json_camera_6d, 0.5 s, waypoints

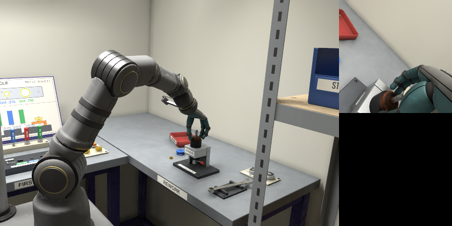R 95 83 1096, -4 97 24, 84 -9 53, 38, tips 13 14 104, 20 65 105, 6 64 105. Base. Camera 466, 4 -97 -24
{"arm": {"position": [0.095, 0.083, 1.096], "rotation": [-0.535, -0.224, 0.814, 0.844, -0.094, 0.528], "gripper": 0.038, "thumb": [0.013, 0.014, 0.104], "index": [0.020, 0.065, 0.105], "middle": [0.006, 0.064, 0.105]}, "base": [0.000, 0.000, 0.000]}

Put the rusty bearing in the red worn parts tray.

{"arm": {"position": [0.095, 0.083, 1.096], "rotation": [-0.535, -0.224, 0.814, 0.844, -0.095, 0.529], "gripper": 0.025, "thumb": [0.013, 0.018, 0.104], "index": [0.020, 0.057, 0.105], "middle": [0.005, 0.056, 0.105]}, "base": [0.000, 0.000, 0.000]}
